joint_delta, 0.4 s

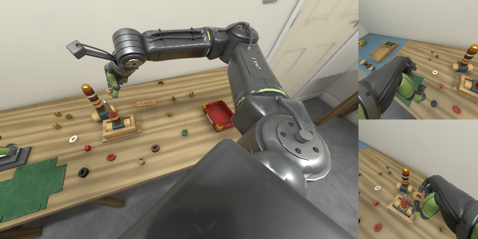R joints 95 48 -86 117 61 -73 95, 508 -109 222, 8 37 -92, 97 -23 -1, 13, tips 17 27 107, 18 65 108, 6 45 63, -10 42 56, -22 42 51. L joints 89 57 -75 126 59 -84 100, 483 174 236, 16 -35 -92, -91 -41 0, 30, tips 16 -16 107, 16 -78 107, 6 -43 74, -10 -40 66, -21 -39 60. Torso joints 388. Base. Head -41 53. Camera 78 -48 548, 45 -40 -80, -66 -75 0

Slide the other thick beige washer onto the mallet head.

R493493499500490505505487t500506497i501491496m500500500r500500501l500500501 L500501500500501500500501t500500500i500500500m500500500r500500500l500500500 B500500500
